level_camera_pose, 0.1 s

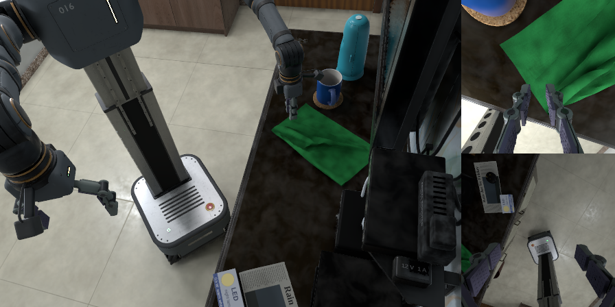R -321 555 278, 3 100 -5, -99 2 -15, 106. L 75 977 827, 2 100 -5, 21 -6 -98, 24. Camera 1029, -10 82 57, 99 13 0
R420639320503600495401502485106 L519744457502600495521494402024

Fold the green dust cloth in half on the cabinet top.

R420639319 L518749457501600495522495403024
